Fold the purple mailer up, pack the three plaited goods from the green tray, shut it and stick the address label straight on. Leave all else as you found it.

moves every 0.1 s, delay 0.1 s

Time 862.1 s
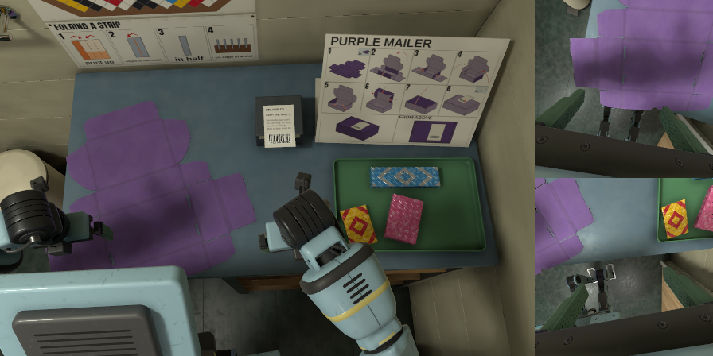C572 R511726283500600500599500514110e549694219 L401741288500600500599500514110e337714253

hold
R500498500 L500498500
R500494499e502496501 L500494499e501503505
R500488499e504491501 L500488499e503502507
R500483499e503485500 L500483499e503496505
R500480499e501481500 L500479499e504490503
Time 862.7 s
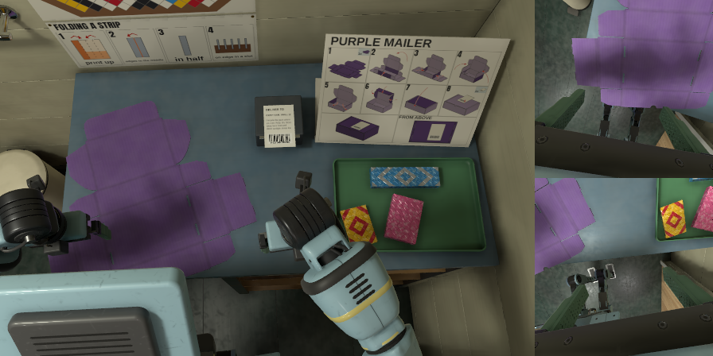C572 R511722283500600500599500515110e549692220 L401737287500600500599500514110e338714255

R500475499501500500500e500479499 L500475500501500500500e505486501
R500475500e499479500 L500475500e505483499
R500478500e499480500 L500478500e504481498
R500480500e499480500 L500480500e503480497
R500480500e499480500 L500481500e502480497
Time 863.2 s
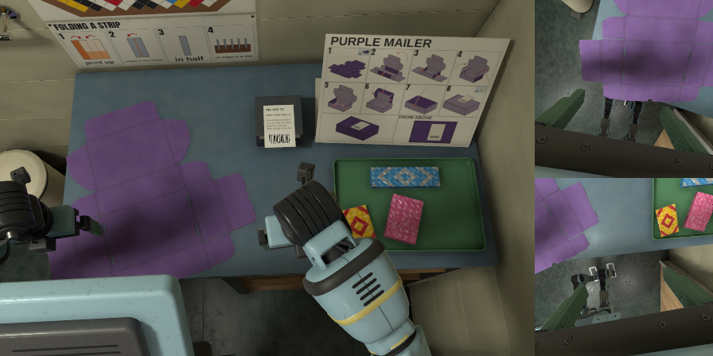C572 R511709283500600501599500515110e549681220 L401724287500600501599500514110e340706255

R500479500e499480500 L500480500e502479496
R500481500e500481500 L500481500e502480497
R500481501e499481500 L500480500e502480497
R500481501e499481500 L500481501e502480497
R500480500e499481500 L500480500e502480497
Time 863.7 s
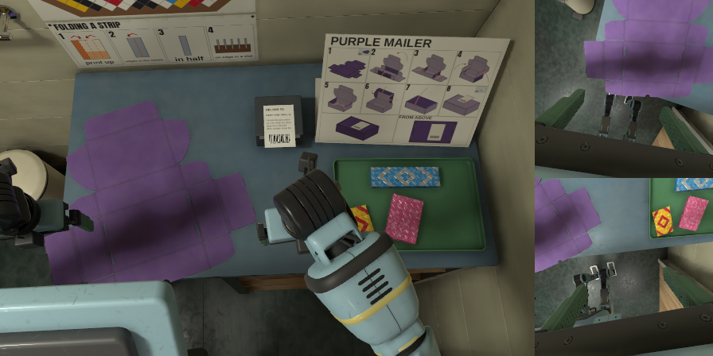C572 R511698283500600501599500515110e549670219 L401713287500600501599500514110e341695253

R500481500e500481499 L500481500e502480497
R500479500e499480500 L500479500e502479497
R500479500e499480500 L500479500e502479497
R500479500e499480500 L500479500e502479497
R500480500e499480500 L500480500e502480497
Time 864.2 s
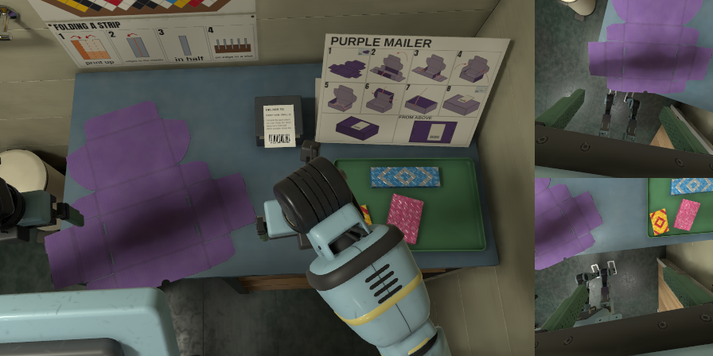C572 R511686283500600501599500515110e548657219 L401700287500600501599500514110e342682251

R500480500e499480499 L500480500e502480497
R500481500e500481500 L500481501e502480497
R500482501e500481500 L500483501e502481497
R500486501e501481500 L500486501e501483498
R500491501e502485501 L500491501e500487499
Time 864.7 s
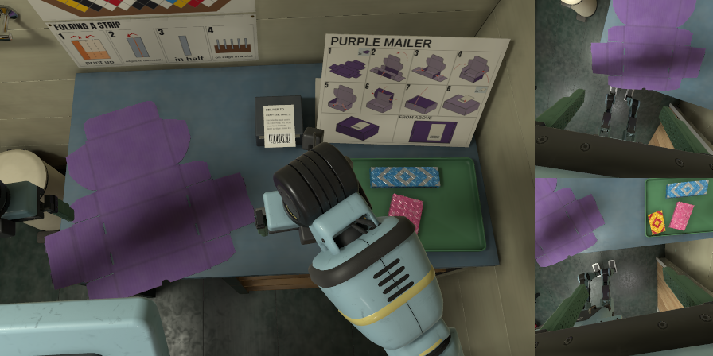C572 R511676283500600501599500515110e548648219 L401691287500600501599500514110e343673250

R500496501499500500500e502493502 L500497501499500500500e500494499
R501500501
hold
hold
hold
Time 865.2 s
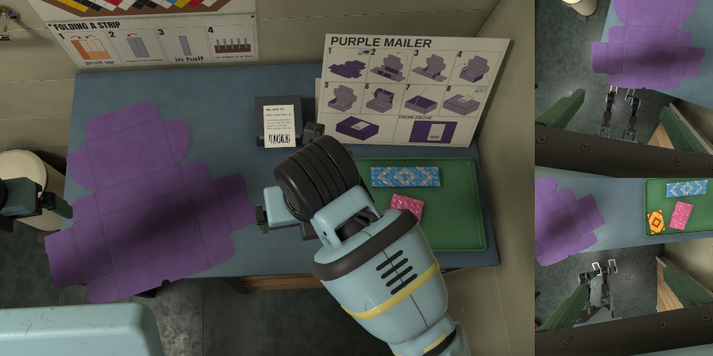C572 R511675283500600500599500515110e548645220 L401690288500600500599500514110e343670249

hold
B499497503
B496491509
R501500500 B493483518
B491476525
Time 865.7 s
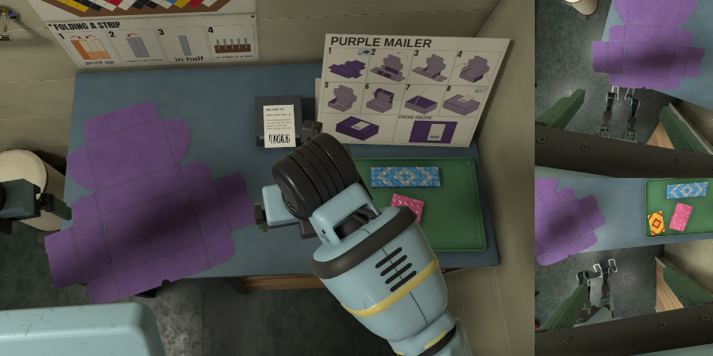C572 R511675285500600500598500517110e551644222 L401690286500600500598500517110e345670246

B489471530
B488469532
B488469532
B489471530
B490476525
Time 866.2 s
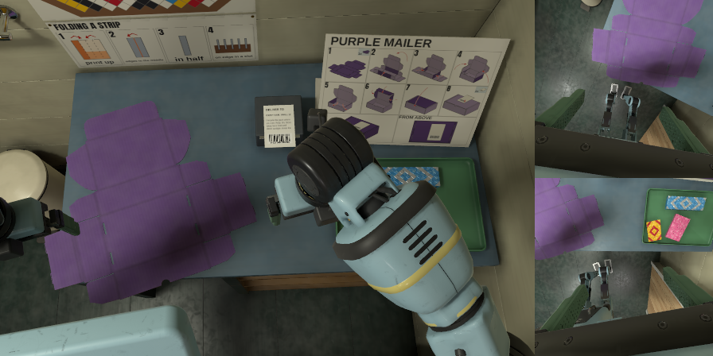C572 R515675289500600500596500529110e562644232 L406690278500600500596500529110e354670231

B493483518
B496491510
hold
hold
L498500500
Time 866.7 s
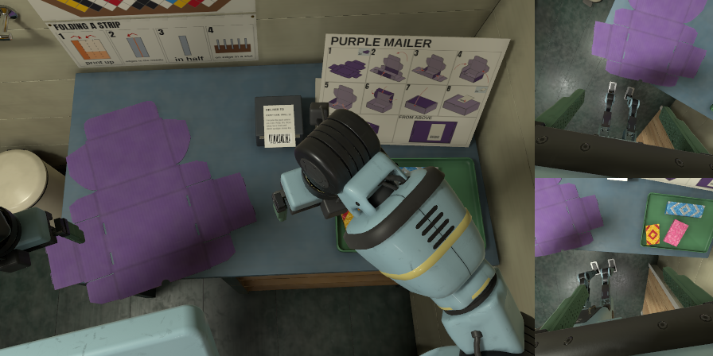C572 R516675291500600500595500532110e565644235 L407690275500600500595500532110e358670227

hold
hold
hold
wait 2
L501500500
L503501500500499498500
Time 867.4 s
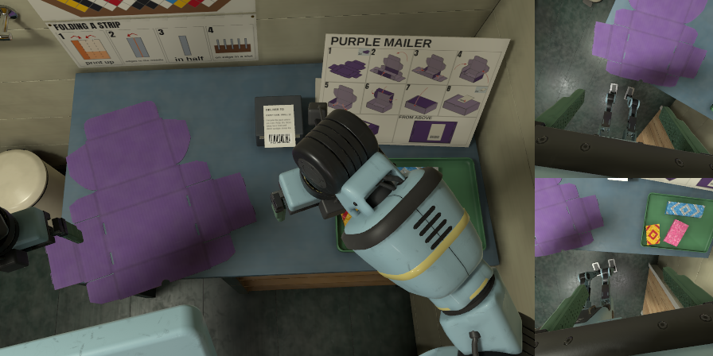C572 R516675291500600500595500532110e565644235 L407690275500600500595500532110e357670227

L507503501499498496500
L510505501499497494500
L514506502499495492500
L518507501498494490500e498506502
L522508501496493488500e499505502
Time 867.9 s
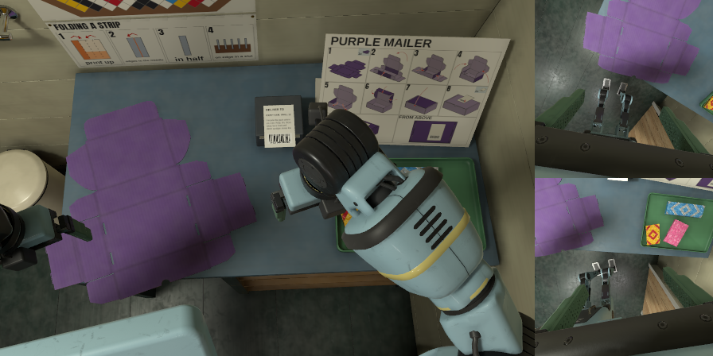C572 R516675291500600500595500532110e565644235 L412692276510599499592491538110e357672228

L525507501495491486500e499507503
L528506501494490484500e498511504
L531505500492488482500e497513504
L533503499489486480500e497515505
L535500499487484479500e497516505
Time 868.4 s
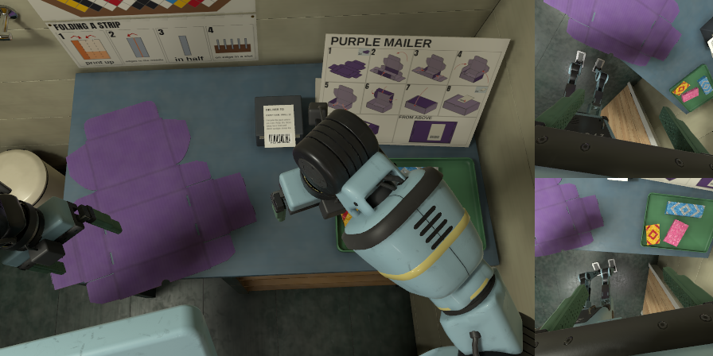C572 R516675291500600500595500532110e565644235 L426695276536593493580473554110e356677230

L536495500484483478500e497516504
L536492501481482477500e498517505
L535488502477481476500e497521505
L533483504473480475500e497521505
L529479508469480475500e498521504
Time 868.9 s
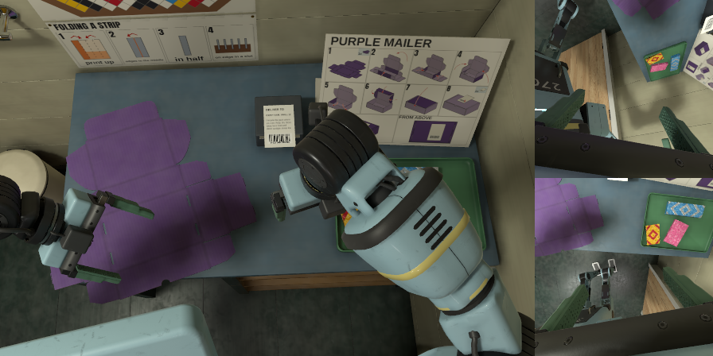C572 R516675291500600500595500532110e565644235 L447691276578561484539474588110e355688233

L524478513466480475500e498522504
L520476518462480474500e497524503
L513476523458481474500
L506476528455482474500
L500481534452484474500
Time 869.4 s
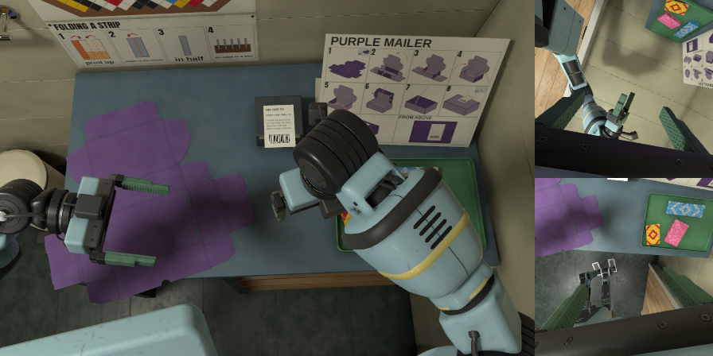C572 R516675291500600500595500532110e564645235 L458678286599508494503534594110e354701235

L493488541450485473500
L487495546448486472500
L482505548447488472500
L478516549447489471500
L476527548446489471500
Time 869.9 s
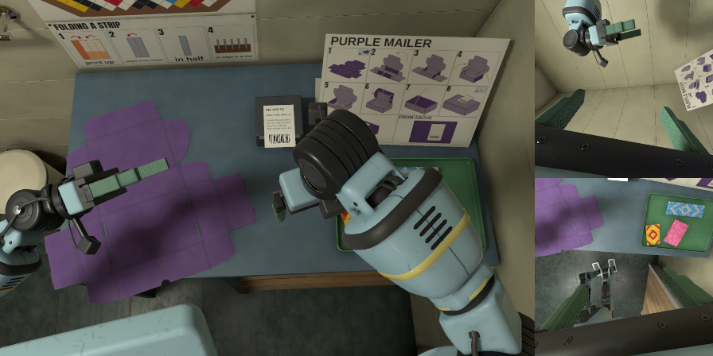C572 R516675291500600500595500532110e564645235 L453675307592471528517592536110e354712235

L478534542448491472500
L486534532452492475500
L497530519457493480500
L506527509461494484500
L507531504463494487500
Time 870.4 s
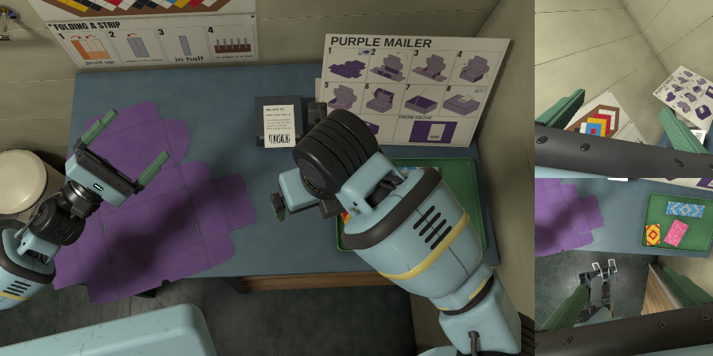C572 R516675291500600500595500532110e564645235 L444692327568481571564563456110e354720234

L504540503463492490500e502490502
L500548501462491492500e501489502
L494552498462489492500e500492501
L484556497462486491500e499497500
L475555496462484491500e496498498
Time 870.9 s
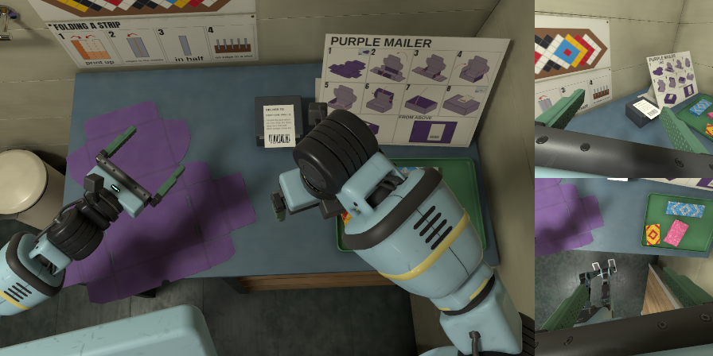C572 R516675291500600500595500532110e565645235 L445714327556520580579514441110e355717235

L471555493463484491500e495500497
L471550490466484491500e494500496
L473544486469484492500e494500496
L476540482471485493500e494501496
L479535480473486495500e496502497
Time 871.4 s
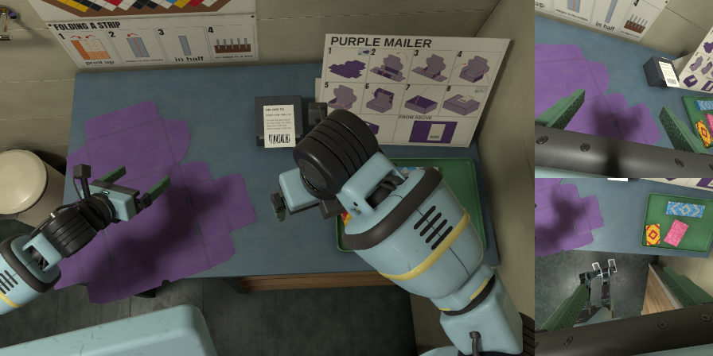C572 R516675291500600500595500532110e565644235 L431742323541562567591468474110e352717233

L482530480476487496500e496501497
L485525481479489496500e496500497
L487520481481490497500e497500498
L489516483484492498500e497500498
L491513485487494498500e497500498
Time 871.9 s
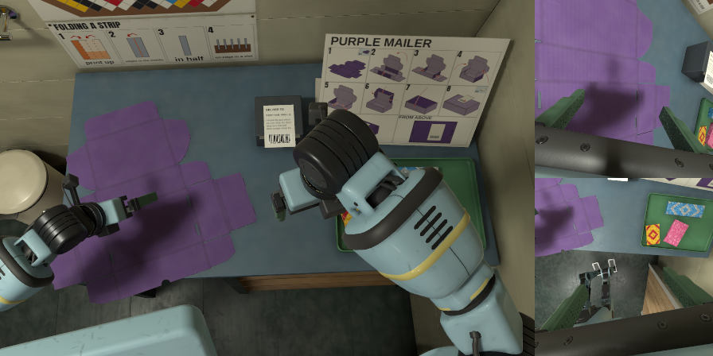C572 R516675291500600500595500532110e565645235 L421759311534584541589456516110e349718231

L493509488489495498500
L496507491492496499500
L497505494495497500500
L499502497
L500500499499500500500
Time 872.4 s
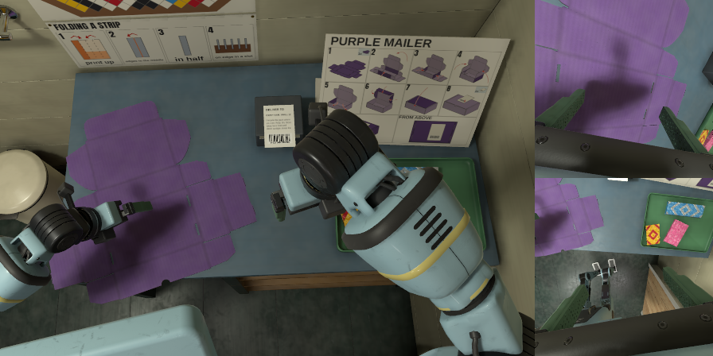C572 R516675291500600500595500532110e565644235 L418763306534589530586458529110e349719230

hold
hold
R505501508507505508500
R511502516514510516500
R514502523519514525500
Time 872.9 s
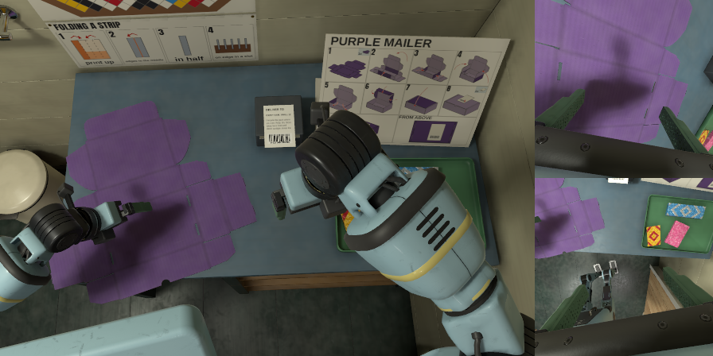C572 R517675293492599507596506527110e571649233 L418763306534589530586458529110e349719230

R512500528522516531500
R505496529523514536500
R495492527522510538500
R483488522519505538500
R474486517518501538500
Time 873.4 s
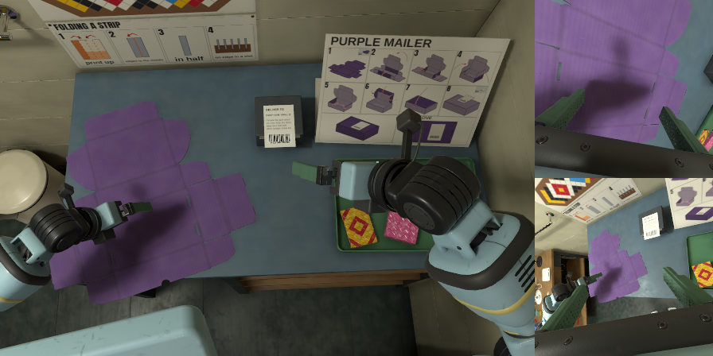C572 R521674306448572546584551516110e591676230 L418763305534589530586458529110e349719230

R467486511515497535500
R463488504512494531500
R462493499509492527500
R462500494508491523500
R463508490506489518500
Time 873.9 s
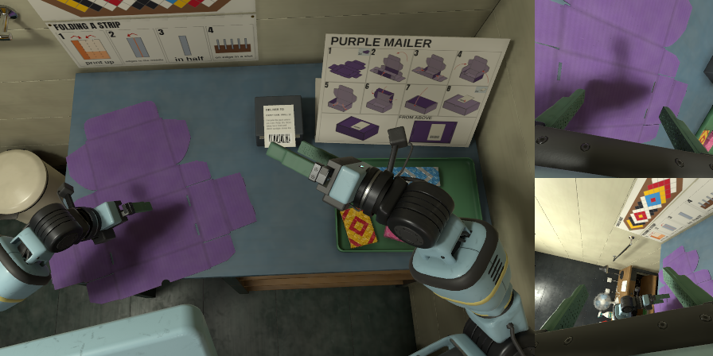C572 R504668311416515553538585536110e594706239 L418763306534589530586458529110e349719230

R464514488505488514500
R469515487504490509500
R474513487503491503500e491521515
R472510485503491498500e485524523
R468507483504491495500e481520528
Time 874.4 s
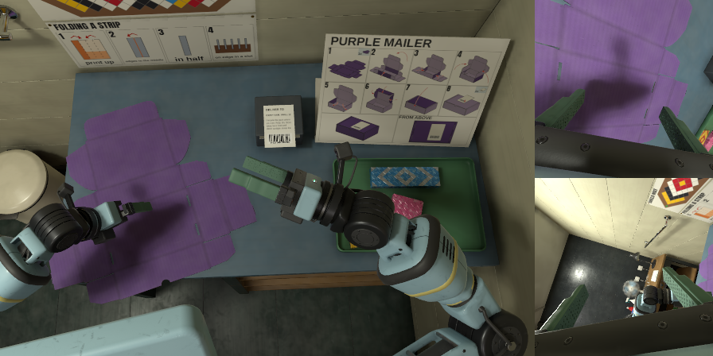C572 R486674305407492536511587548110e591715244 L418763305534589530586458529110e349719230

R464505480506490493500e479513530
R462505477507489492500
R460504476507489491500
R460505476507490491500
R457510475507490490500
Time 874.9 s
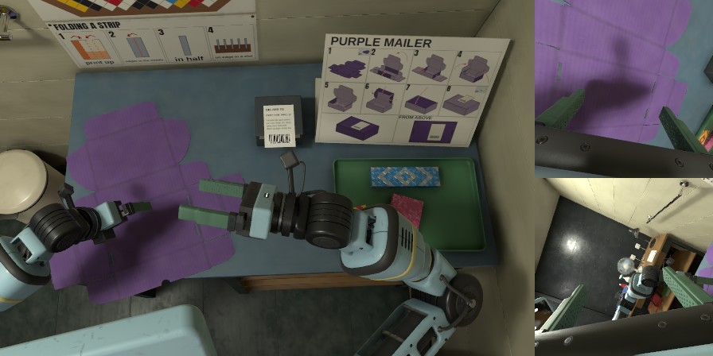C572 R464678293401503515511579560110e574723264 L418763306534589530586458529110e349719230

R453517474508490489500 L500500500500500500460
R452528472510490487500 L500500500500500500460
R454539469512489485460 L499500500500500500460
R460549468513488482460 L500500500500500500460
R468556467515487479460e466497517 L500500500500500500460
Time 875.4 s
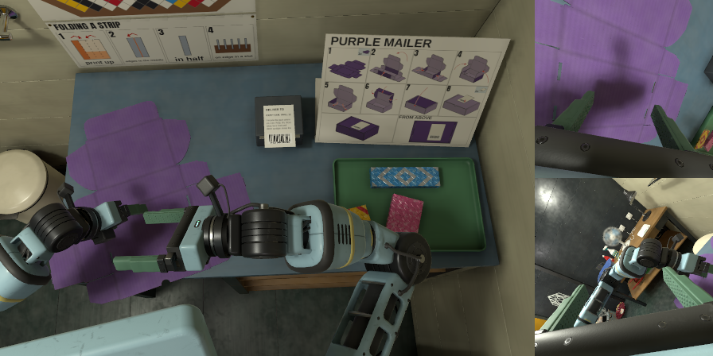C572 R441690279403523500515565574107e556723277 L418763306534589530586458529077e349719230

R477562468516486477460e470495514 L500500500500500500460
R485566471518486475460 L500500500500500500460
R495569476520485473460 L500500500500500500466
R504572479521483471460
R515571486522482470465
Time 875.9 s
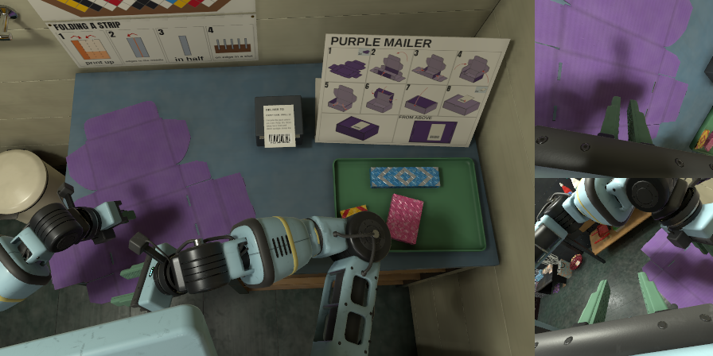C572 R429725263424565491514530594035e538721285 L418763306534589530586458529005e349719230

R524568493523481468500
R532562500524481467500e476488506
R538554507524481467500
R535539509519484472500
R526525508513489480500
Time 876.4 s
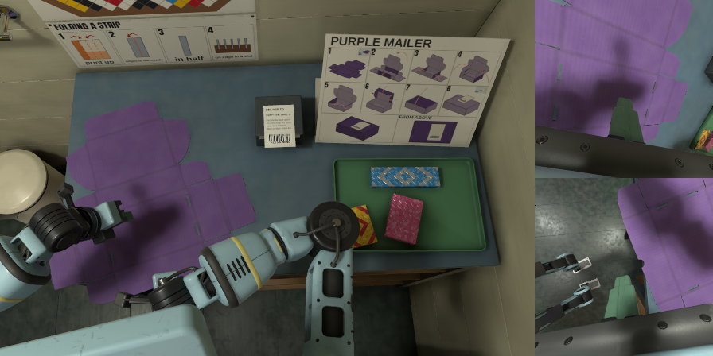C572 R443761260476597509482487597000e525718288 L418763306534589530586458529000e349719230

R514513505508494489500
R505504502
hold
hold
hold
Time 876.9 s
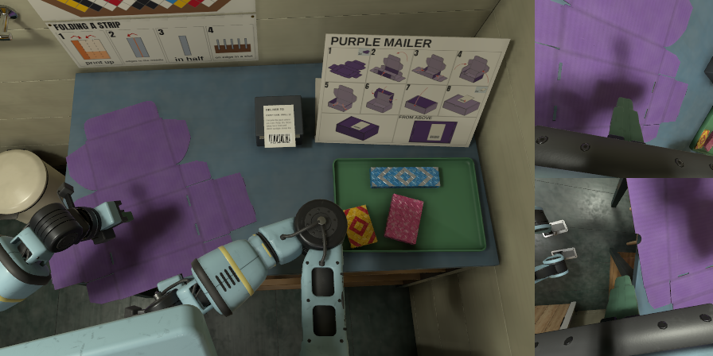C572 R451768262493598520468479592000e522716288 L418763306534589530586458529000e349719230

hold
hold
R499500500
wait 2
R500503500 L500508500
R500506499501500500500 L501518500
R500508500502500500500 L502527500
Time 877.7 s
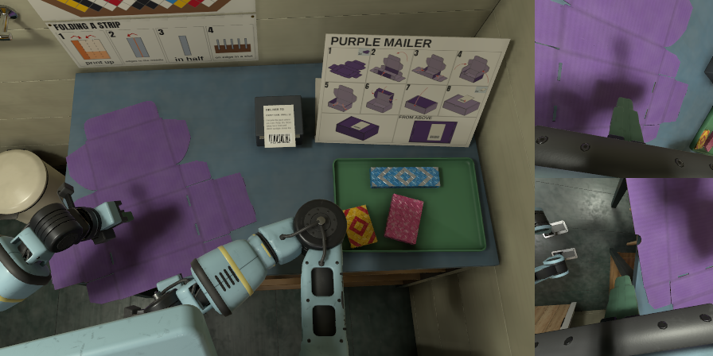C572 R450768262493598520468479592000e521717288 L418765306534589530586458529000e349721230

R500508500503500501500 L502530501
R500509500 L501532501e503513498
R500510500502500501500 L501531500
R500510500503500501500 L501523500
R501509500503500501500 L501515499
